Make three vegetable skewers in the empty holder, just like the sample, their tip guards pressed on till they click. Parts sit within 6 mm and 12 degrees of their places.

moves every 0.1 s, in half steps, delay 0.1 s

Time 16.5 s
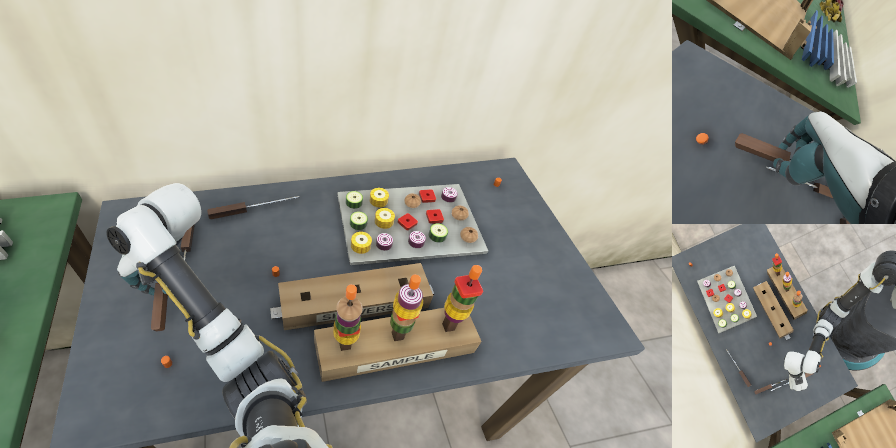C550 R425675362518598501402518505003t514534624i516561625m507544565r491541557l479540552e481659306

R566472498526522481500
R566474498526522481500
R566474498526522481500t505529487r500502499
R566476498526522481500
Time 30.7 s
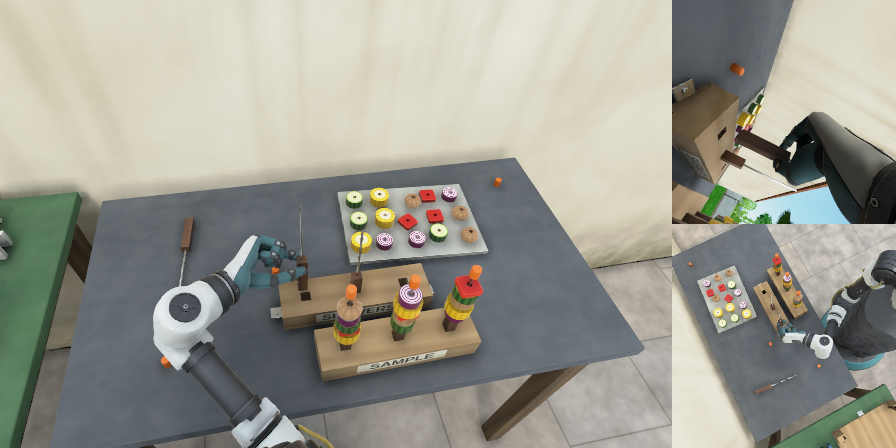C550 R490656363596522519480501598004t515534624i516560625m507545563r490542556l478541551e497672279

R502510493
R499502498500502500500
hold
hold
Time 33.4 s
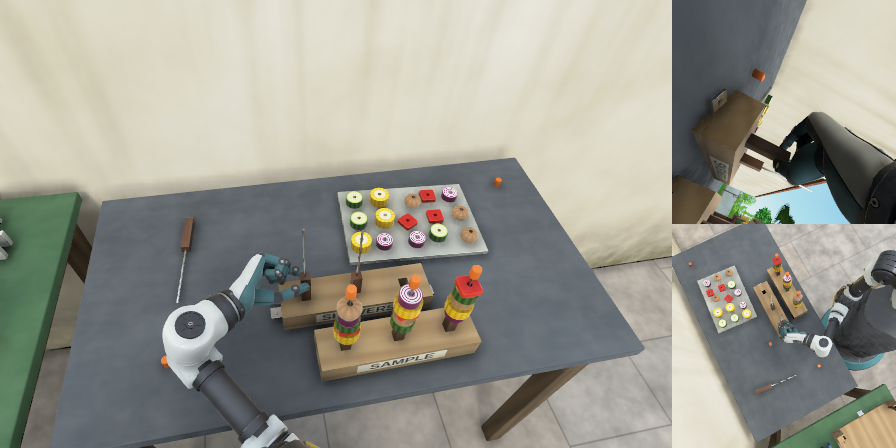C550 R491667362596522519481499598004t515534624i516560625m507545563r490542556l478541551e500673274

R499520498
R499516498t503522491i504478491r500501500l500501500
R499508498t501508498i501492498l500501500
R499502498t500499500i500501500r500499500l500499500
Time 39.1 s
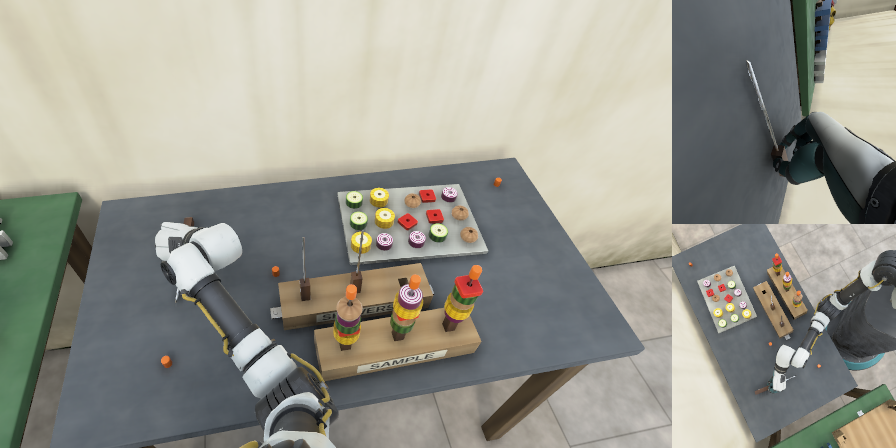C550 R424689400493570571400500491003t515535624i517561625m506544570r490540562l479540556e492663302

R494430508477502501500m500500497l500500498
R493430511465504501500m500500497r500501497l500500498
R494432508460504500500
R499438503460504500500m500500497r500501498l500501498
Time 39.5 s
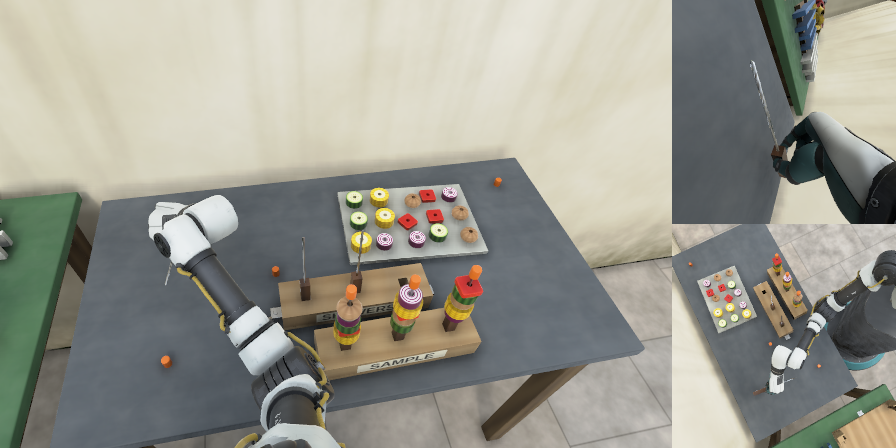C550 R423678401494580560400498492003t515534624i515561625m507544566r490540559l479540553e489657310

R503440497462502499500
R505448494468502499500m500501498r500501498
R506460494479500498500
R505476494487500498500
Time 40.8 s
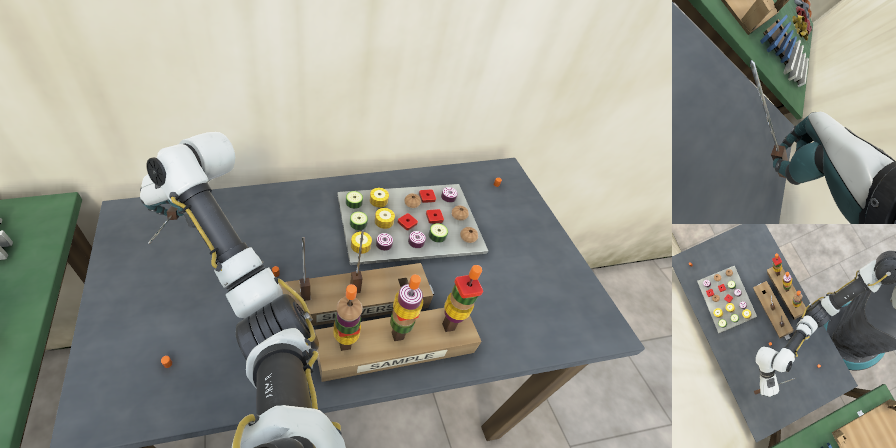C550 R424662400495595532400497495004t515534624i515561625m507545563r490543556l478542551e484642322

R501446496e497450499
R499454498e499452498
R499458498e499452498
R499460498e501454496
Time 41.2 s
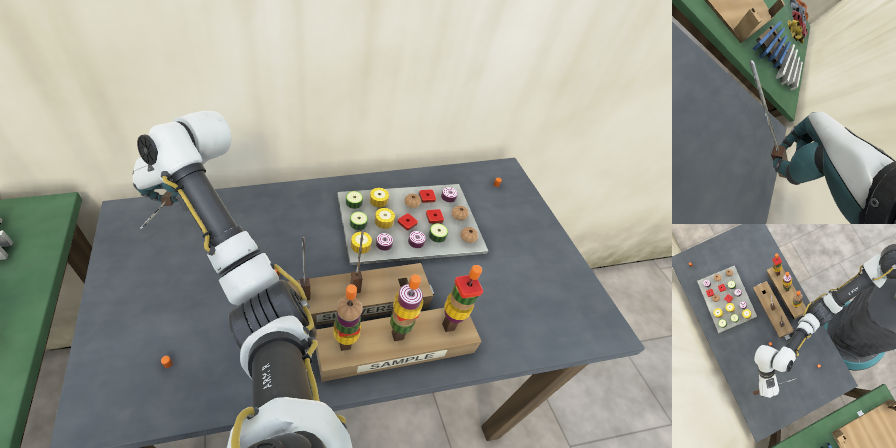C550 R424651400495595532400497495004t515534624i515561625m507545563r490543556l478542551e483632322

R501456496e501454497
R501458496e501454497
R501458496e501454497
R499460498e501454497
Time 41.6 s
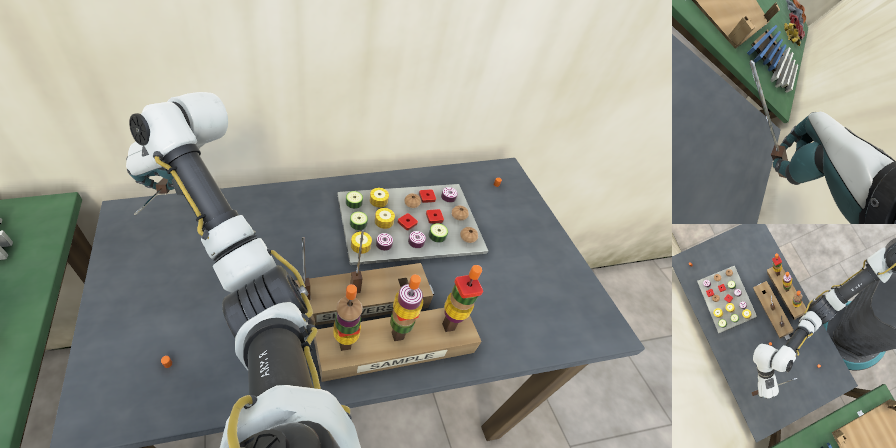C550 R424643400495595532400497495004t515534624i515561625m507545563r490543556l478542551e483623321

R499458498e501454497
R499456496e502454499
R501458496e501454497
R501458496e502454499
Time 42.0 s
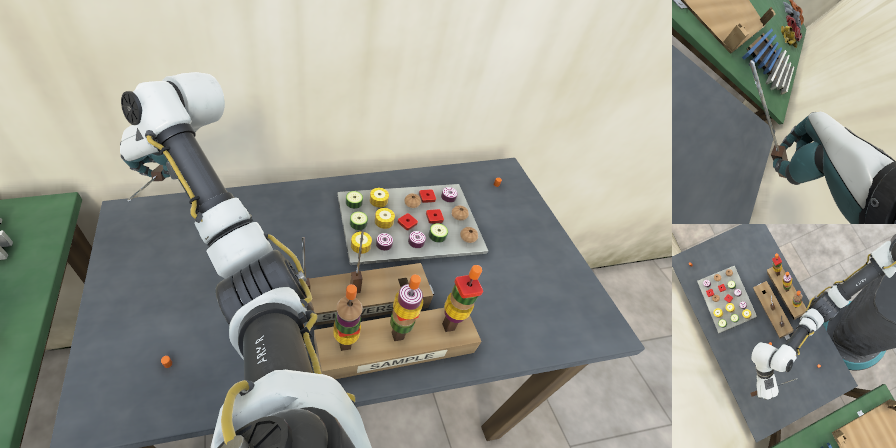C550 R424635400495595532400497495004t515534624i515561625m507545563r490543556l478542551e482613321

R499458498e502454499
R499466498e501458497
R499478496e502472499
hold
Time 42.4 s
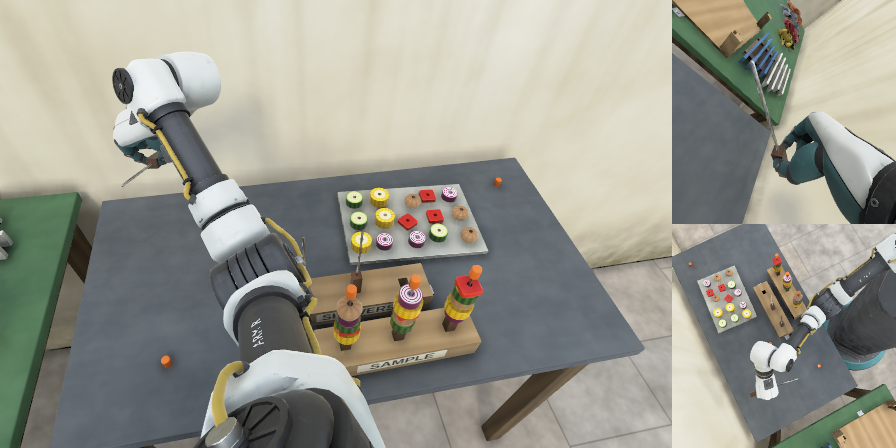C550 R424628400495595532400497495004t515534624i515561625m507545563r490543556l478542551e482604320

R501500496
hold
hold
hold
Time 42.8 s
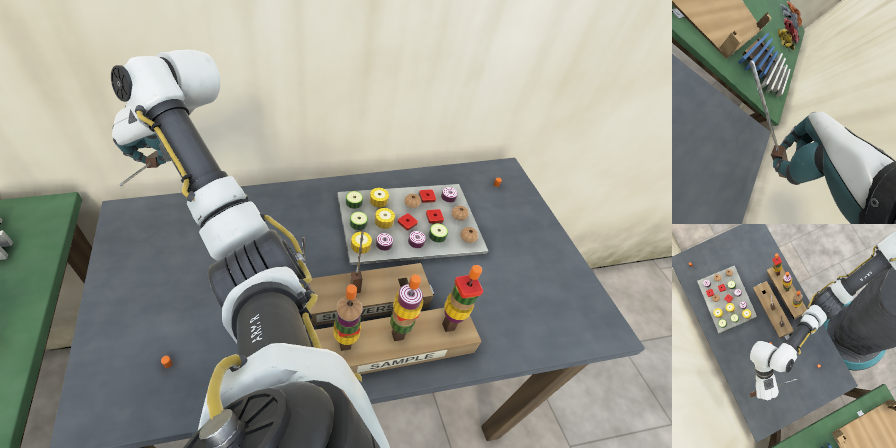C550 R424627400495595532400497495004t515534624i515561625m507545563r490543556l478542551e482603320

hold
B499499500
B497496501
B495493503
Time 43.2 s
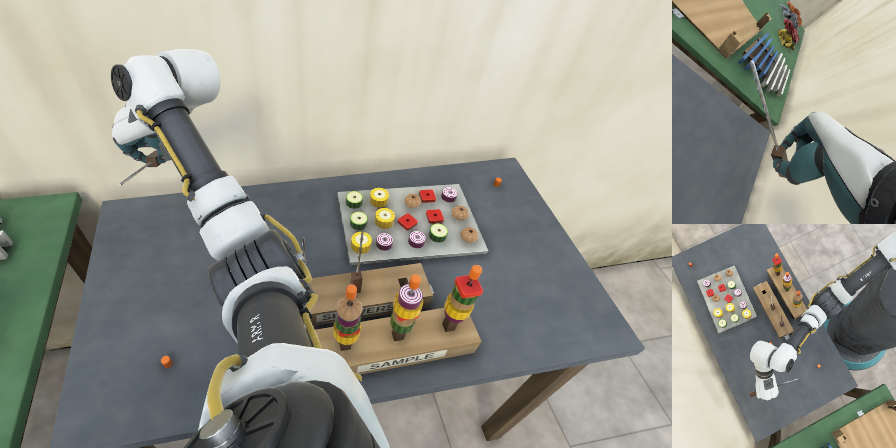C550 R424627400495595532400497495004t515534624i515561625m507545563r490543556l478542551e483603320

B494490504
B492487504
B489484505
B488481506
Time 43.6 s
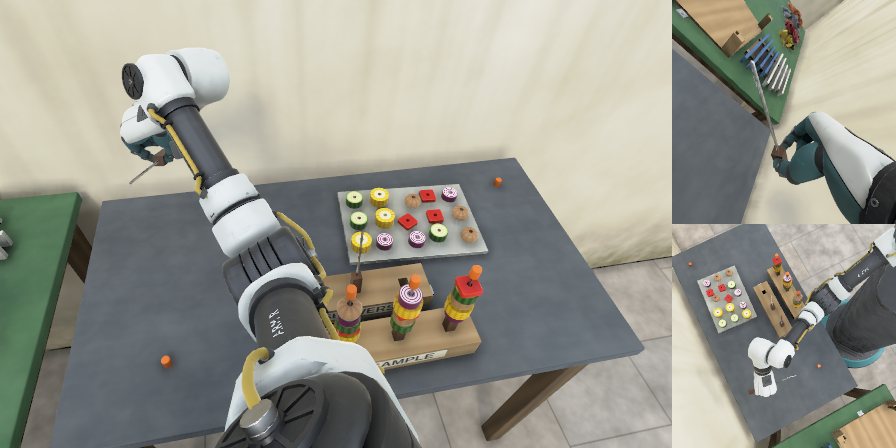C550 R428627401495595532400497494004t515534624i515561625m507545563r490543556l478542551e487603321

B486478507
B485476507
B483474508
B481472509
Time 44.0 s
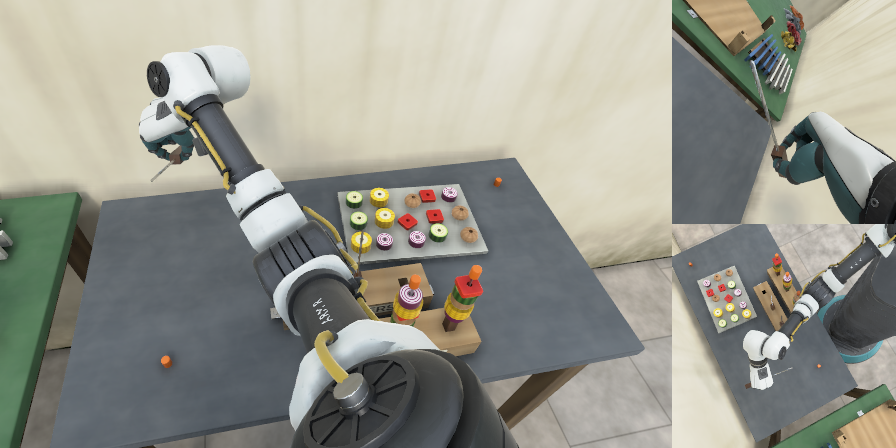C550 R435627402494595532400497492004t515534624i515561625m507545563r490543556l478542551e495603324

B480470510
B479467511
B478465511
B476464511
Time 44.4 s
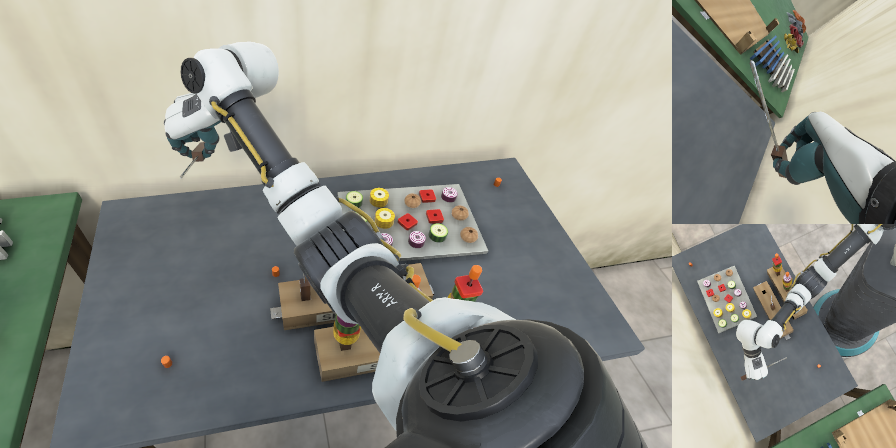C550 R445627404493595532401497489004t515534624i515561625m507545563r490543556l478542551e507603328

B475462512
B475461513
B475461513
B474460513
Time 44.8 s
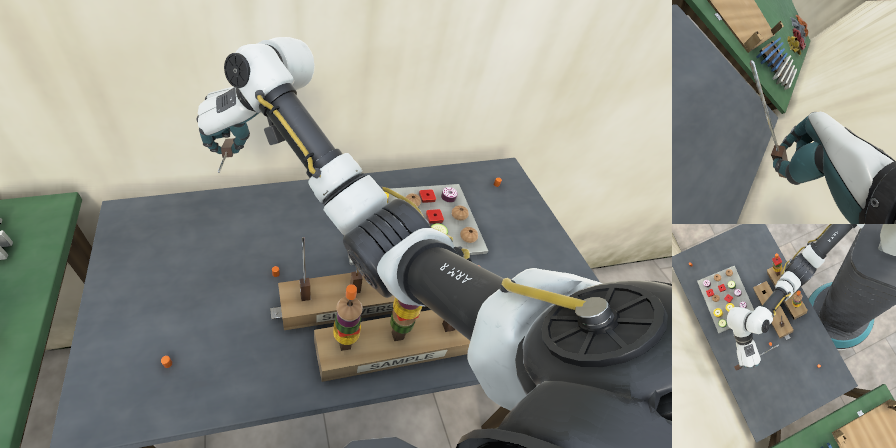C550 R456627407492595531401497486004t515534624i515561625m507545563r490543556l478542551e521603333

B474460513
B474458513
B473458513
B473459513
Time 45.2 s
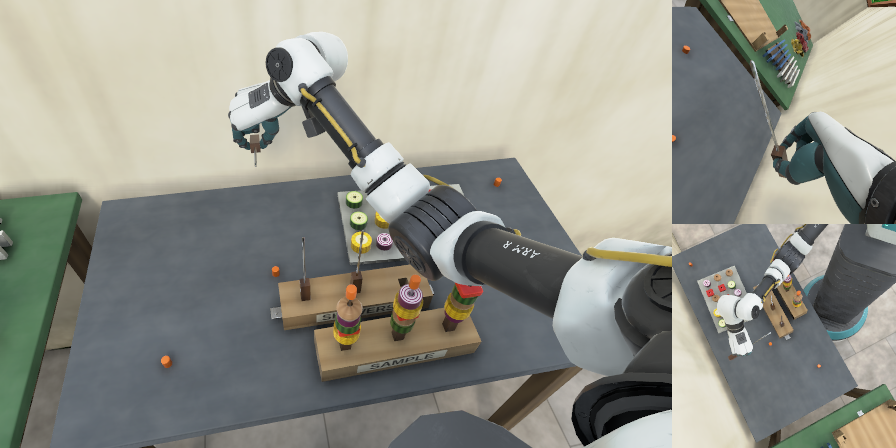C550 R470627412491595531402497481004t515534624i515561625m507545563r490543556l478542551e537603340

B473459514
B474459513
B474459513
B474460513
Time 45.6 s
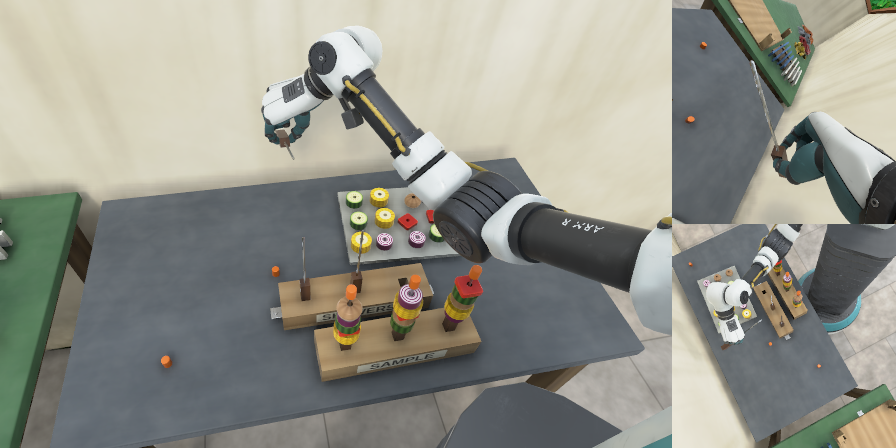C550 R483627416490595531403497478004t515534624i515561625m507545563r490543556l478542551e553603347

B475462512
B477464511
B478465511
B479467511
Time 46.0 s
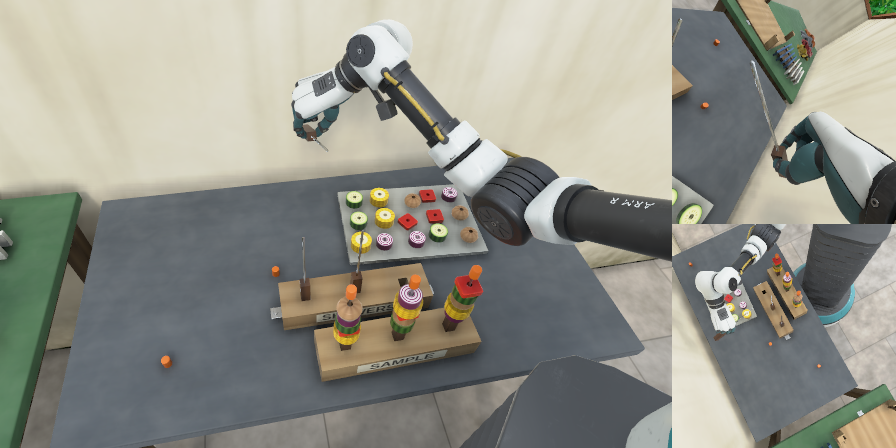C550 R495627421489595530403497474004t515534624i515561625m507545563r490543556l478542551e567603354

B479468510
B481471510
B482473509
B484475508
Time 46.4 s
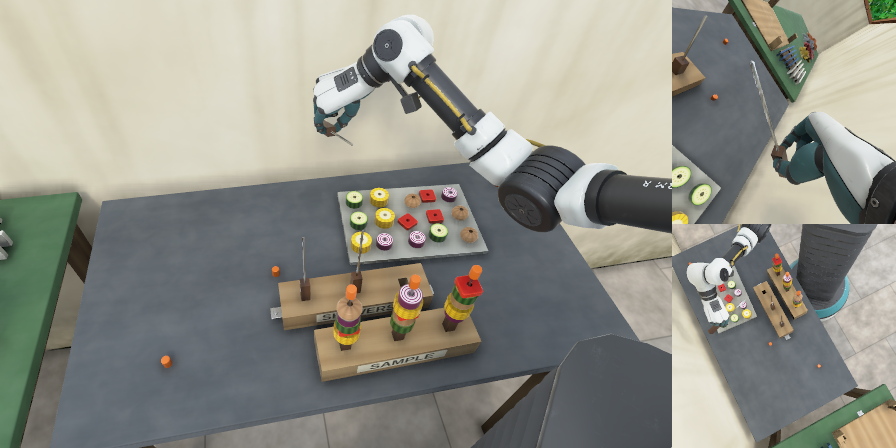C550 R504627425488595530404497471004t515534624i515561625m507545563r490543556l478542551e579603361

B485477507
B487480506
B489483505
B491486505
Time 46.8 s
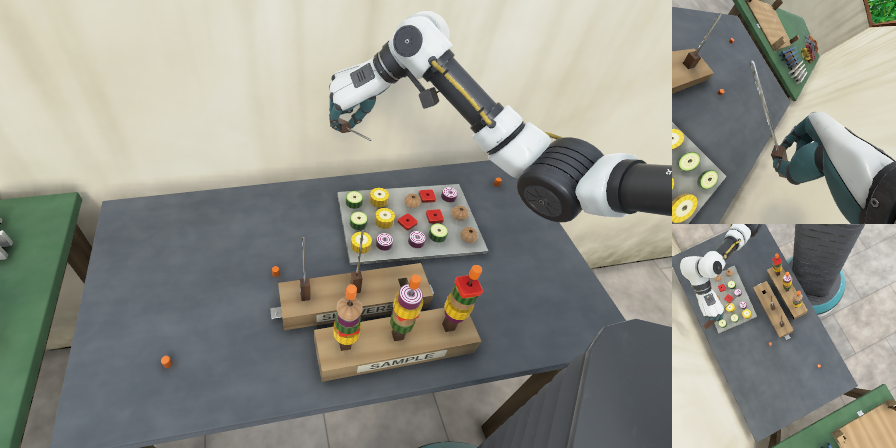C550 R510627428487595530405497469004t515534624i515561625m507545563r490543556l478542551e587603365

B493489504
B495492503
B496495502
hold
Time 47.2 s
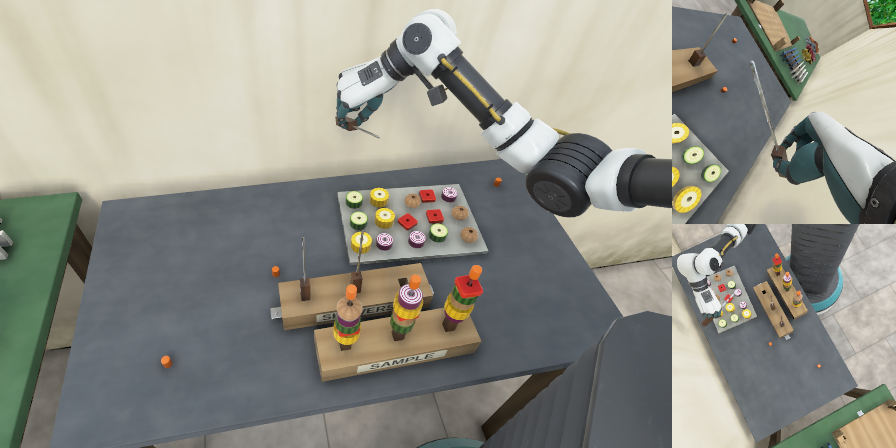C550 R514627430487595530405497468004t515534624i515561625m507545563r490543556l478542551e591603368

hold
hold
hold
hold
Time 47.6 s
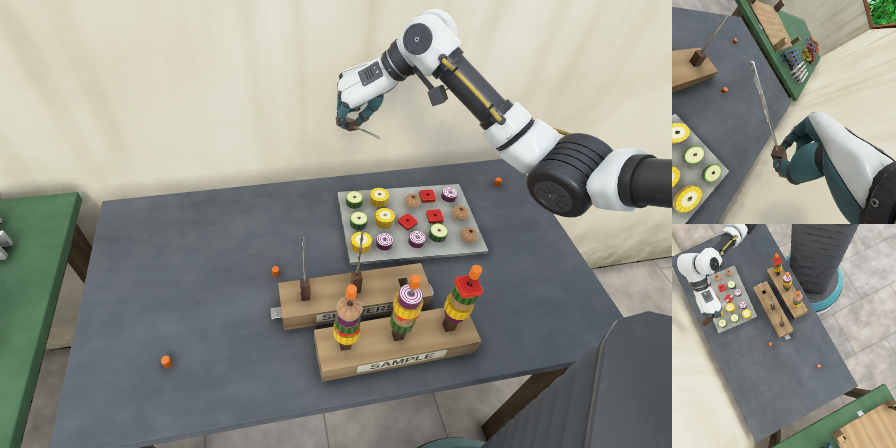C550 R514627429487595530405497468004t515534624i515561625m507545563r490543556l478542551e592603368

hold
hold
hold
hold
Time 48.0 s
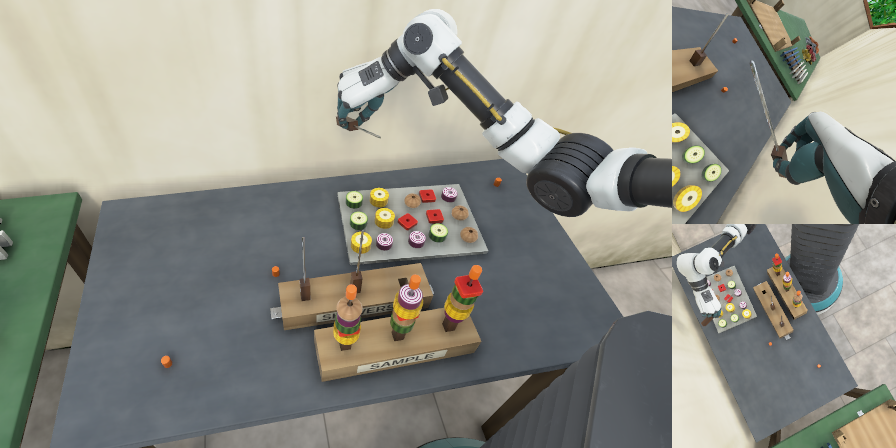C550 R514627430487595530405497468004t515534624i515561625m507545563r490543556l478542551e592603368

R506500486495500497500
R511506476488502495500
R520514462479502494500
R526520450472502492500
R530526442468504491500
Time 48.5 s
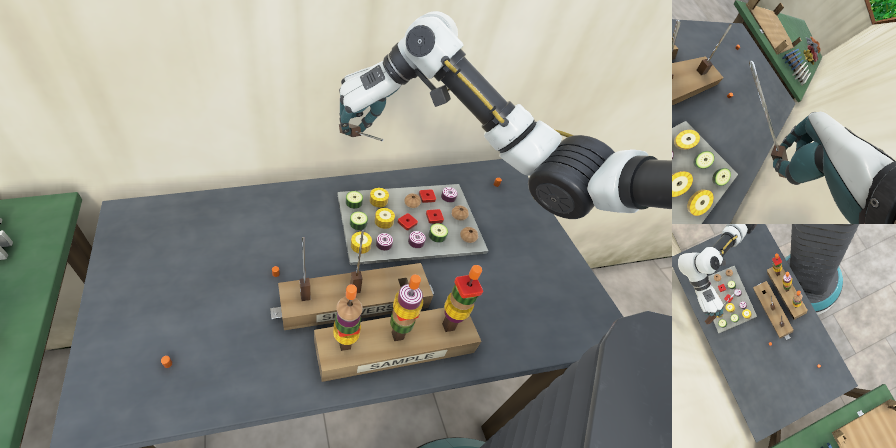C550 R516629425490597522405497469004t515534624i515561625m507545563r490543556l478542551e594604368

R531528440465504490500
R533530437465504490500
R533530437463504490500
R533530437463504489500
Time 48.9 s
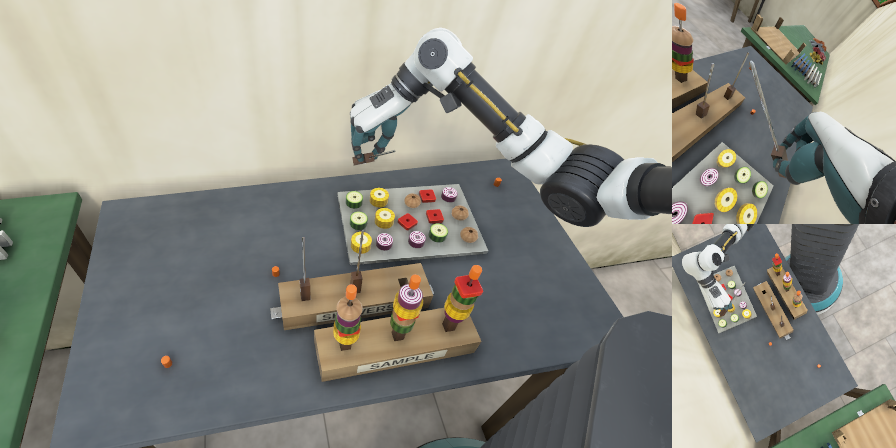C550 R522635413496600499404496473004t515534624i515561625m507545563r490543556l478542551e600608367

R533530437463502489500
R531530438465502490500t505529487i506470485
R531532438465504490500
R532534435465504490500
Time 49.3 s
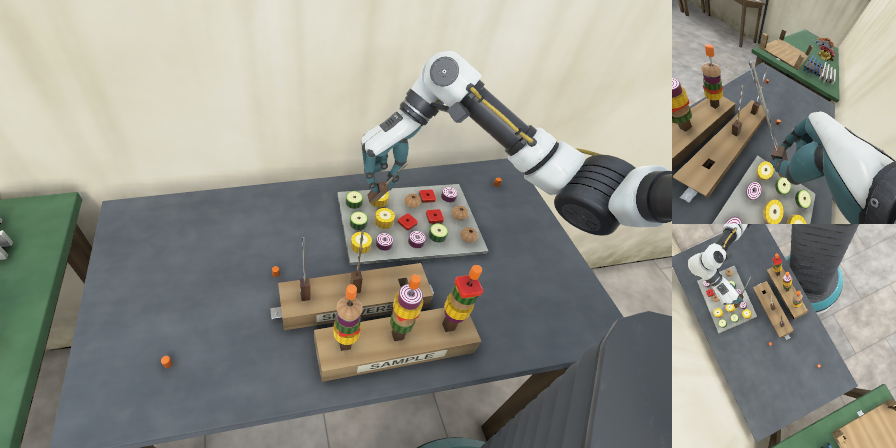C550 R529642399503596473403497476004t515534624i515561625m507545563r490543556l478542551e606612366

R533534437465504490500
R533534437465504488500
R531534440465504488500
R530536440466502492500
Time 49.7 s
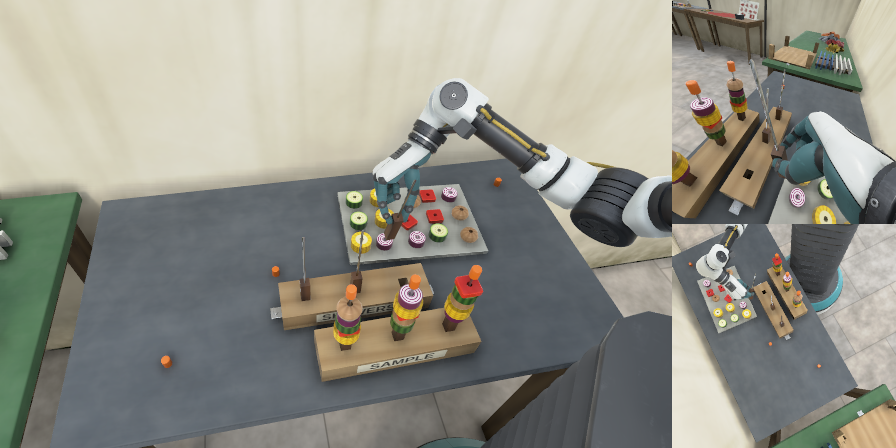C550 R536650386509586450402498479004t516534624i516561625m507545563r490543556l478542551e613616364

R526534448470502493500
R519528460479502494500
R511520476486502496500
R507510487
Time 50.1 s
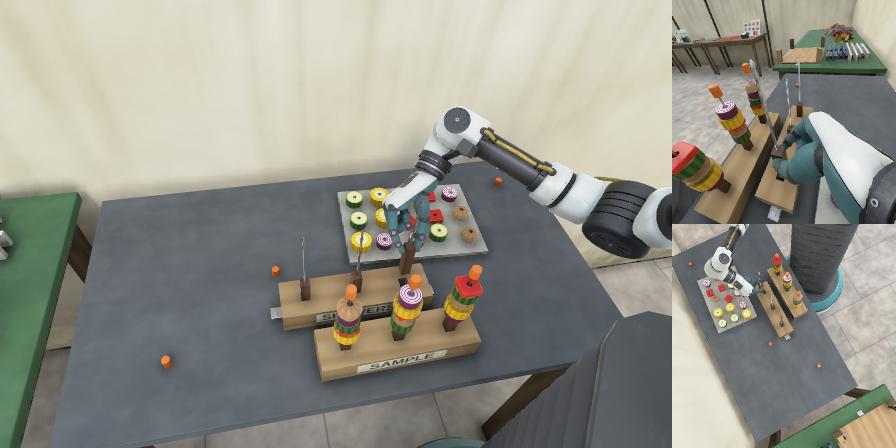C550 R541657375513573433402500481004t516534624i516561625m507545563r490543556l478542551e618619360

hold
R501498497
hold
hold
R499502498
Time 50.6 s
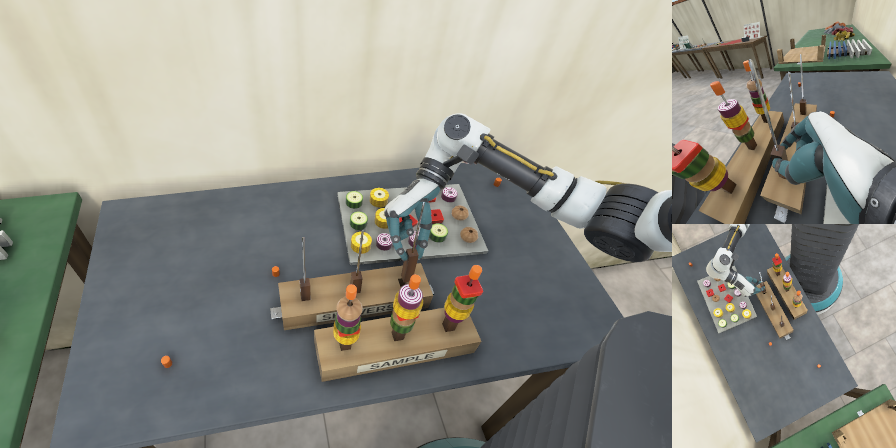C550 R542658373513571431402500482004t516534624i516561625m507545563r490543556l478542551e619620360

R499506498501502502500
R499508498499502504500
R501508497500502506500
R499508498
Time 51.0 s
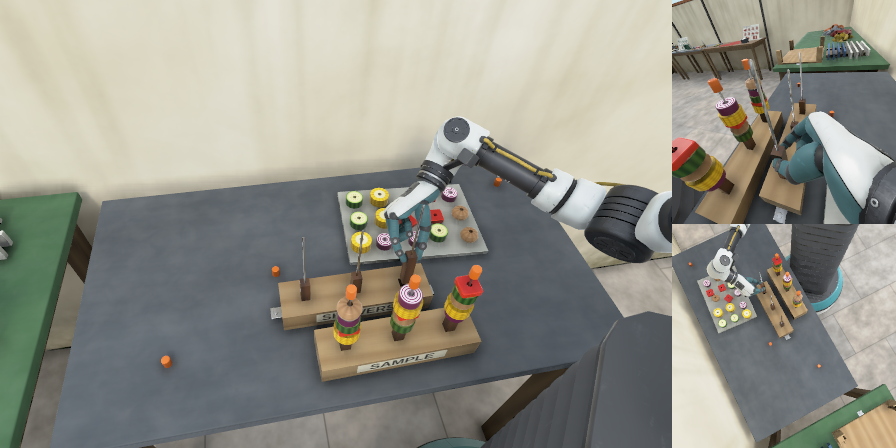C550 R542660373511571431402498483004t516534624i516561625m507545563r490543556l478542551e619620359

R499510498
R499510496
R499510496
R501506497
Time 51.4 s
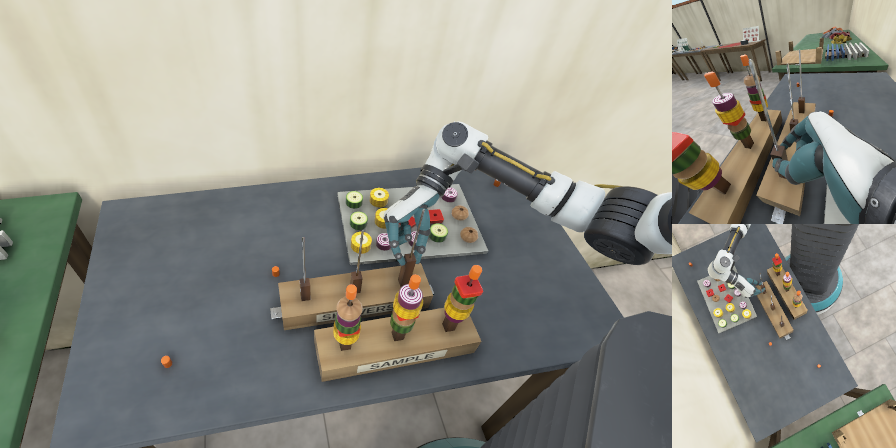C550 R541663373510572431402497483004t516534624i516561625m507545563r490543556l478542551e618620359

Rt503529487
hold
hold
R499506498
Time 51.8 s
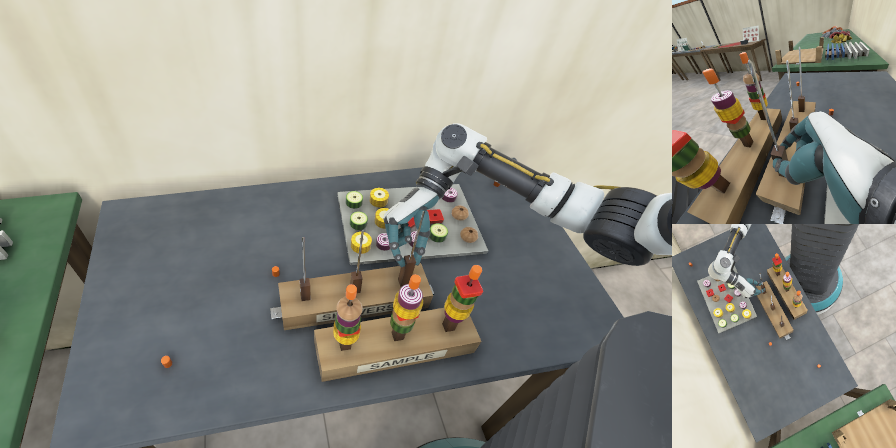C550 R542664373510572431402497483004t515534624i516561625m507545563r490543556l478542551e618620359

R499516496
R499522496
R501522497
R501520497
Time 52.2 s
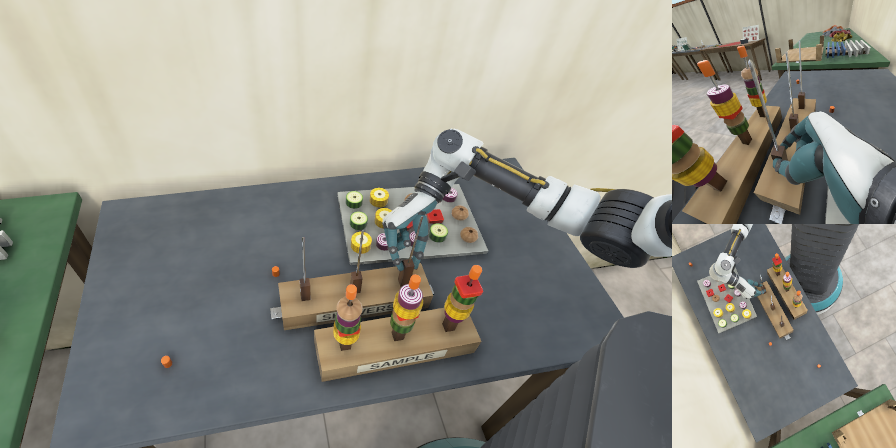C550 R541668373510572431402497483004t515534624i516561625m507545563r490543556l478542551e617621358

R499516498t502522491i504476490
R499510498t500508498i501492498
R499504498t500499500i499501500
Rt499497500i497503500
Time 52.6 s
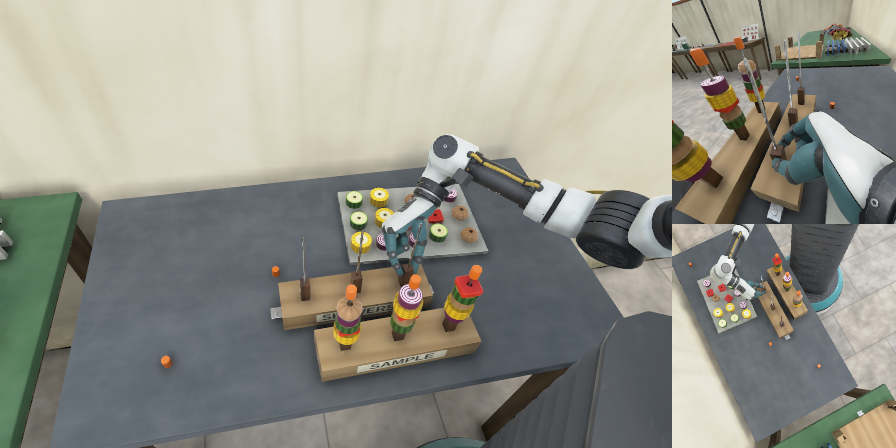C550 R542671373510572431401497483005t516533624i518562626m507545563r490543556l478542551e615621357

Rt500495500i499504500
Rt499485499i498514499m500499505r500500503l501498503
Rt499487500i498511500m500498507r500499504l500499503
Rt499492500i499507500m500498508r500498507l501498505
